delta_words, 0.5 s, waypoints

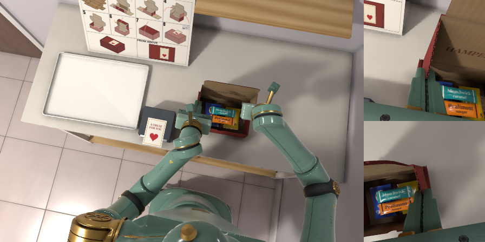R 238 949 252, 7 92 38, 99 -2 -15, 1. L 48 978 274, 17 61 78, 98 0 -22, 1. Base. Camera 1923, -1 98 22, 100 1 0

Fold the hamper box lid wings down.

R left 11 down 32 near 35 tipaway 25 cw 5 tipright 3 open 17 L right 2 down 35 near 23 tipaway 24 ccw 5 tipright 6 close 1 B500500500
